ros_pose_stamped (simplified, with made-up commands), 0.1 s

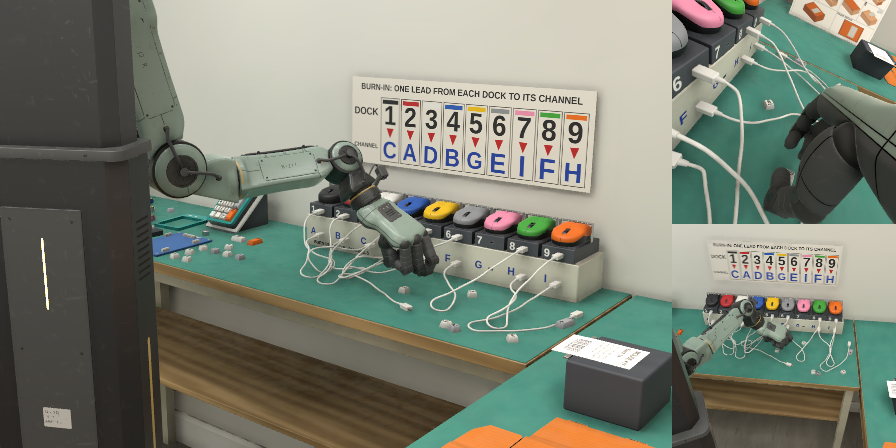R 361 -474 33, 20 -13 -97, -55 -84 0, 16, tips 22 32 129, 23 81 131, 8 52 89, -13 48 79. Base. Camera -1298 -672 552, 95 20 -24, 21 -98 0
pose: {position: {x: 0.3614, y: -0.4738, z: 0.0327}, orientation: {x: 0.951, y: -0.285, z: 0.116, w: 0.032}}
gripper: {position: 0.0158}
thumb: {thumb_x: 0.0221, thumb_y: 0.0319, thumb_z: 0.1286}
index: {index_x: 0.0229, index_y: 0.0811, index_z: 0.1306}
middle: {middle_x: 0.0083, middle_y: 0.0523, middle_z: 0.0890}
ring: {ring_x: -0.0135, ring_y: 0.0483, ring_z: 0.0793}
base: {forward: 0.0000, left: 0.0000, turn_left: 0.000}

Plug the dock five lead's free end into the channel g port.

pose: {position: {x: 0.3587, y: -0.4720, z: 0.0277}, orientation: {x: 0.950, y: -0.289, z: 0.117, w: 0.033}}
gripper: {position: 0.0159}
thumb: {thumb_x: 0.0218, thumb_y: 0.0319, thumb_z: 0.1289}
index: {index_x: 0.0230, index_y: 0.0811, index_z: 0.1305}
middle: {middle_x: 0.0082, middle_y: 0.0523, middle_z: 0.0889}
ring: {ring_x: -0.0135, ring_y: 0.0481, ring_z: 0.0789}
